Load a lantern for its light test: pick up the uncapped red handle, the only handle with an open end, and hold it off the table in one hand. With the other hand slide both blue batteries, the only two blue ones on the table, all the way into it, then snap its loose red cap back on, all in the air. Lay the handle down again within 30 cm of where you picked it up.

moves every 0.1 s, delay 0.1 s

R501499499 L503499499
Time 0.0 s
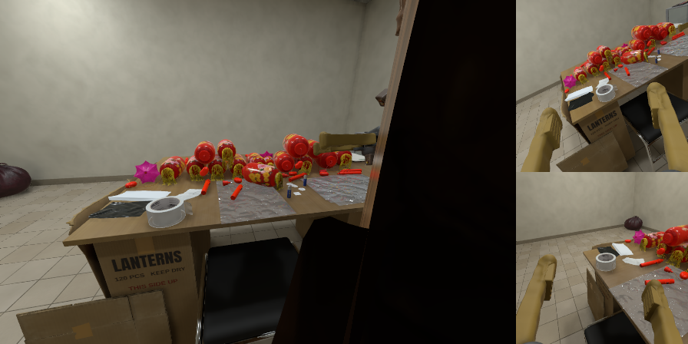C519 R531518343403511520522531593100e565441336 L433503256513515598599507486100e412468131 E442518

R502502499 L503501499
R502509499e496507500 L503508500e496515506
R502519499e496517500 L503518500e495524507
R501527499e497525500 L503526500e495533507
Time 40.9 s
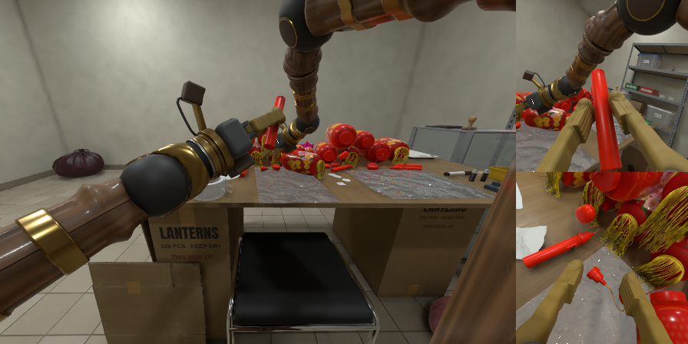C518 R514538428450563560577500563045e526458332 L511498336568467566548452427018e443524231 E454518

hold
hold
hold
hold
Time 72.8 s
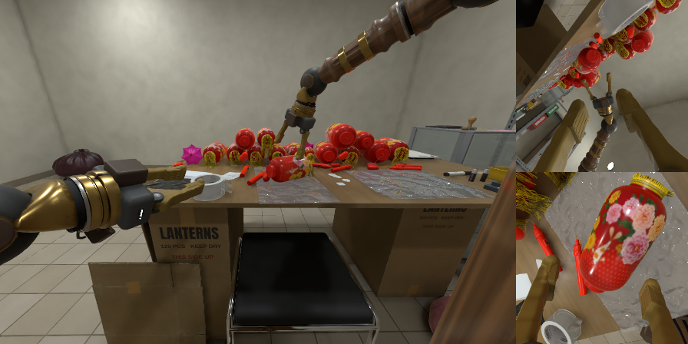C518 R531526403475592530559538429093e590447327 L472525330546514587420464548035e421526210 E454518

R532502504489504519500
R521512503492503514500
R509519502496502508500
R501517500
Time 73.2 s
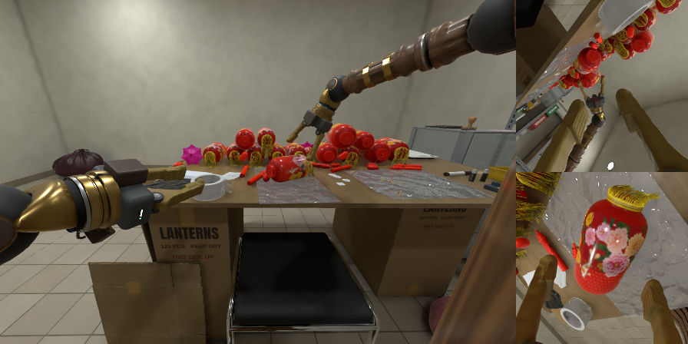C518 R540527405456588519547540422098e600461326 L472525330546514587420464548035e421526210 E454518

hold
hold
hold
hold
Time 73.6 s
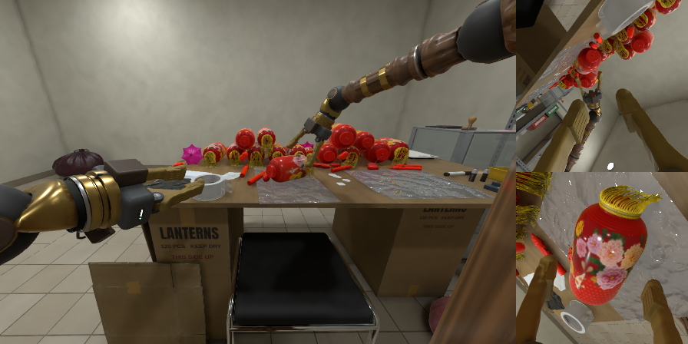C518 R540532406454587518545541421098e598463328 L472525330546514588420464548035e421526210 E454518

R499507498500502500500
R495515500
R492521501500503500500
R490521501
R492518501
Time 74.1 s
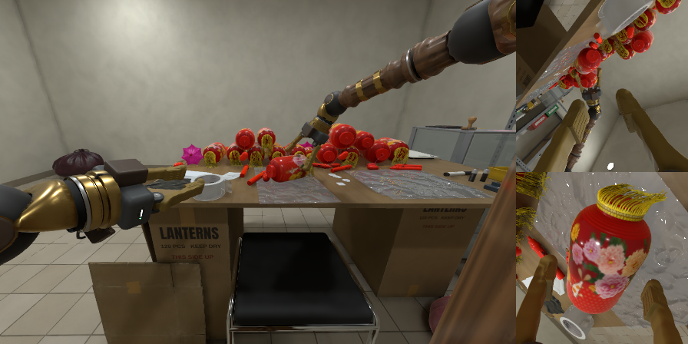C518 R537537407454587519544540420098e595463329 L472525330546514588420464548035e421526210 E454518

R493515501501501500500
R494513501
R495511500
R497507499
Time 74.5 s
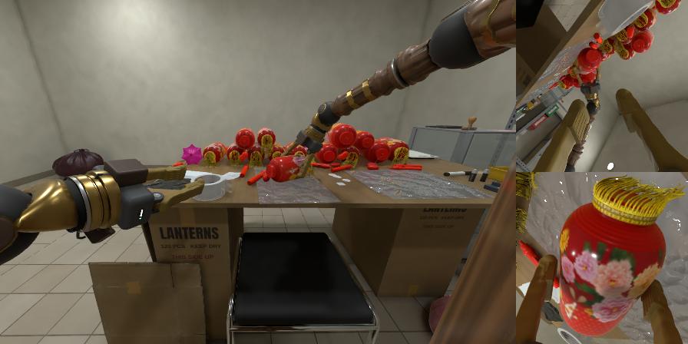C518 R534543409454587519543541419098e590464332 L472525330546514588420464548035e421526210 E454518

hold
hold
R502497497
R502497497500500500489
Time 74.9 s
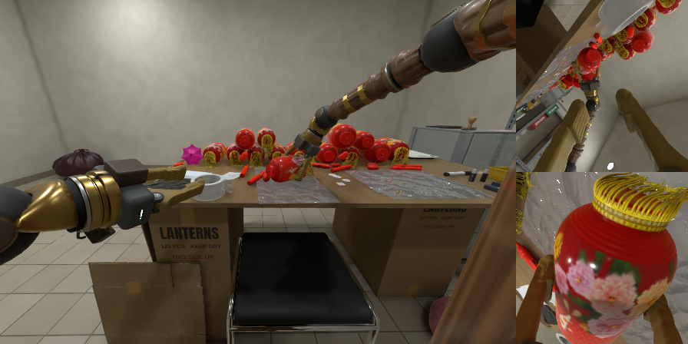C518 R533546409454587520543541419098e588465333 L472525330546514588420464548035e421526210 E454518

hold
hold
hold
hold
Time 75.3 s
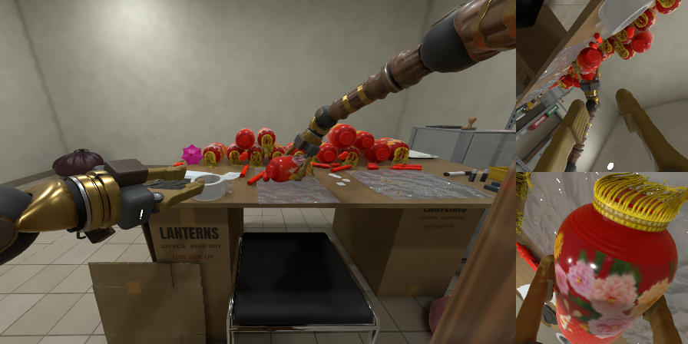C518 R533546409454587520543541419096e588465333 L472525330546514587420464548035e421526210 E454518

hold
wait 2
R504484498499504500500e492502504
R506472500498507500500e494496502
R508468502496513500500e494493501
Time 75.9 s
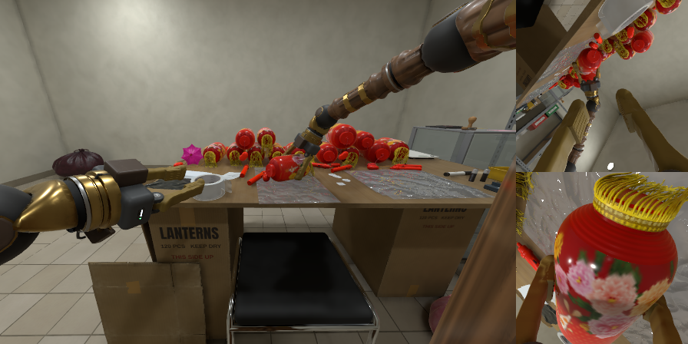C518 R533544409455587520541540418096e589465333 L472525330546514587420464548035e421526210 E454518

R510474504495517500500e488490503
R511485506494521500500
R512492507494522501500
R513496507493523501500
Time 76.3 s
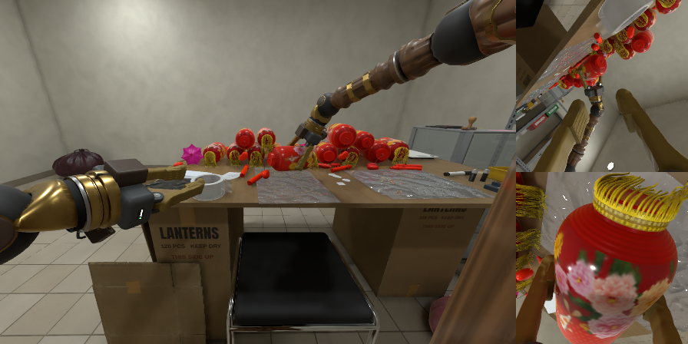C518 R536537412458588523524535410096e591463331 L472525330546514587420464548035e421526210 E454518

R513497506493523501500
R513498506493523501500
R512498506494523500500
R512498506494523500500
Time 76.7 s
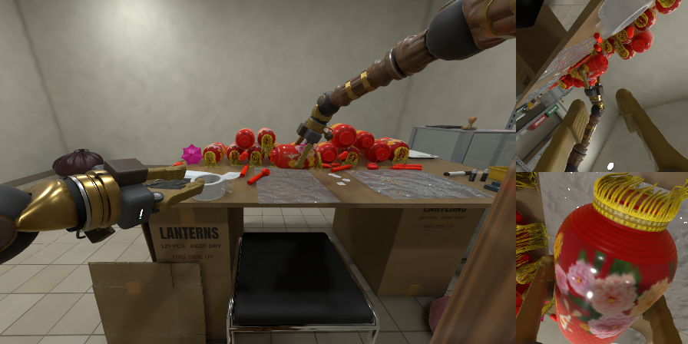C518 R539537415463589526499528404096e588461332 L472525330546514588420464548035e421526210 E454518

R512498507493523500500
R513498506493523501500
R513498506493523501500
R512498506494523501500e475508510
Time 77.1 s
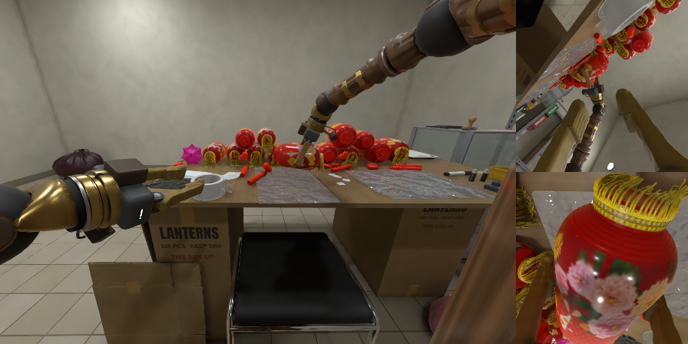C518 R542537418470591527473519406096e584459333 L472525330546514588420464548035e421526210 E454518

R512498506494523501500
R512498506493523501500
R512498505493523501500
R512500504493522501500
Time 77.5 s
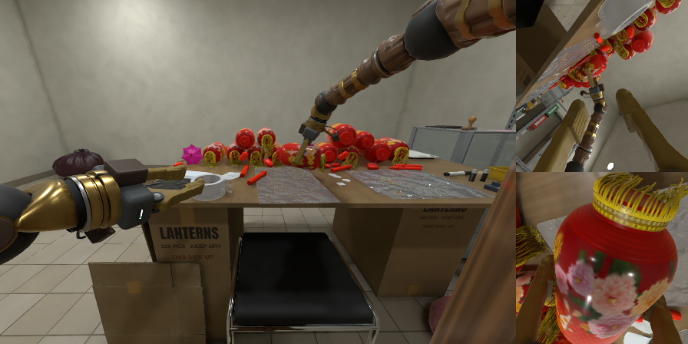C518 R546538422476593527449511415096e581460335 L472525330546514588420464548035e421526210 E454518

R511503504494521500500
R510511502495517500500e471526511
R507516500497512500500e476530510
R505517498
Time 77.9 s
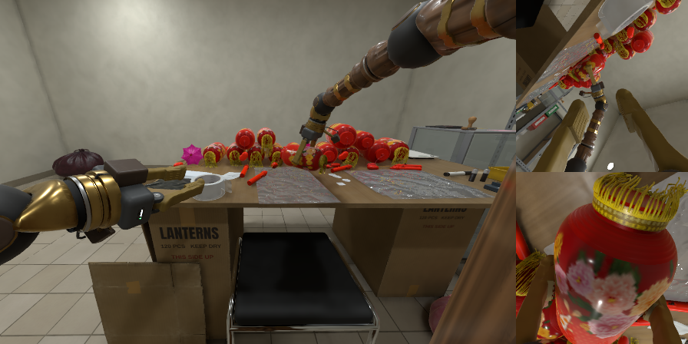C518 R549540424481595525431505428096e575463337 L472525330546514588420464548035e421526210 E454518

R504513496
R502506495500501500500
R502501495
hold
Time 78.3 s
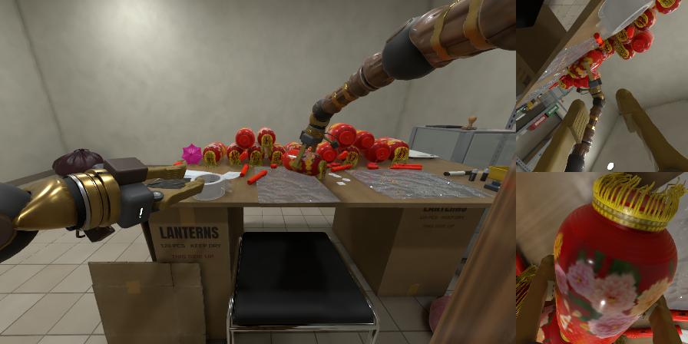C518 R549545425482595525428504431096e574468338 L472525330546514588420464548035e421526210 E454518

hold
hold
hold
R502497495500500500510
R502498495
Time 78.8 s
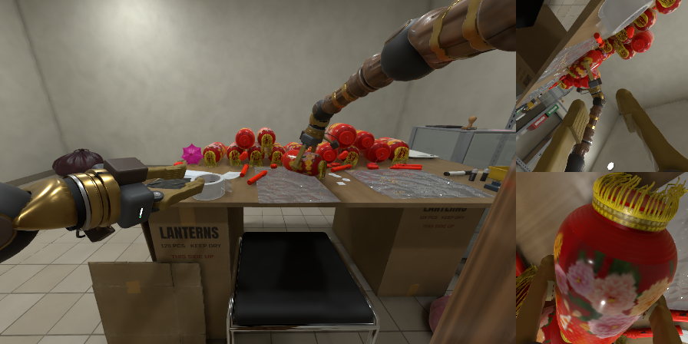C518 R549545425482595525428504431096e574468338 L472525330546514587420464548035e421526210 E454518

hold
hold
hold
hold
hold
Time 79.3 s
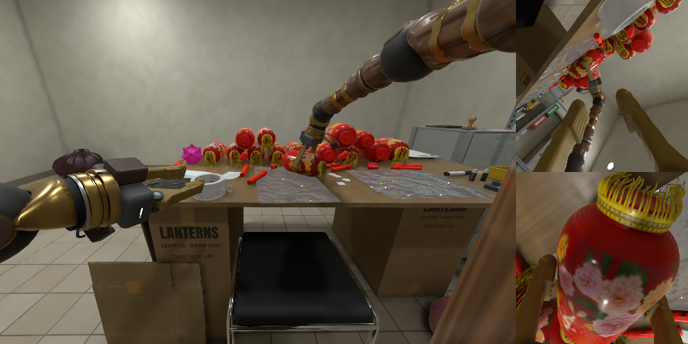C518 R549545425481595524428504430100e574468338 L472525330546514587420464548035e421526210 E454518

R502491493
R504486492501501499500
R505481491
R506478490
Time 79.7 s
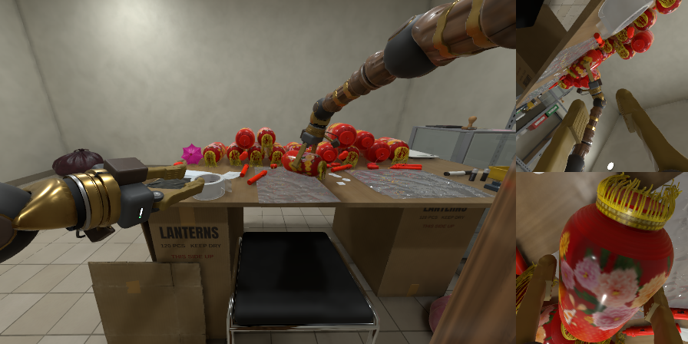C518 R550543424482595525428504431100e575467338 L472525330546514587420464548035e421526210 E454518

R506472489
R508465486
R508458482
R508455477
